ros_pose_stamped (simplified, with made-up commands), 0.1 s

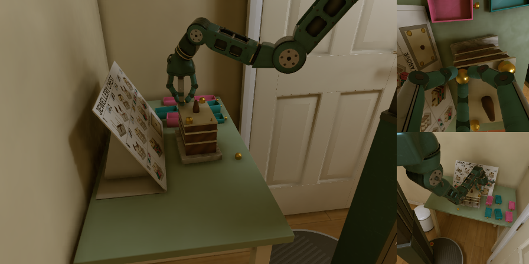R 464 329 952, 0 0 -100, -90 -44 0, 19, tips 0 -18 152, 15 8 152, -16 9 152. Base. Camera -321 776 1331, 73 -48 -49, -55 -83 -1
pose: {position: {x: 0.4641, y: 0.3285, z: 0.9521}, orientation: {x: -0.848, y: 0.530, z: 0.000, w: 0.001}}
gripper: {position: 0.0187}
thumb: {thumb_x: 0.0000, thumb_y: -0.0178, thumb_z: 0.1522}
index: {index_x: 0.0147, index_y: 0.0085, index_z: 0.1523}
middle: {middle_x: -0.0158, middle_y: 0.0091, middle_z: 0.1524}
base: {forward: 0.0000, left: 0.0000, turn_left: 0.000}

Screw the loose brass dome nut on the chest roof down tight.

pose: {position: {x: 0.4642, y: 0.3287, z: 0.9517}, orientation: {x: -0.833, y: 0.553, z: 0.001, w: 0.001}}
gripper: {position: 0.0021}
thumb: {thumb_x: 0.0000, thumb_y: -0.0100, thumb_z: 0.1489}
index: {index_x: 0.0039, index_y: 0.0026, index_z: 0.1467}
middle: {middle_x: -0.0032, middle_y: 0.0023, middle_z: 0.1466}
base: {forward: -0.0001, left: 0.0000, turn_left: 0.000}
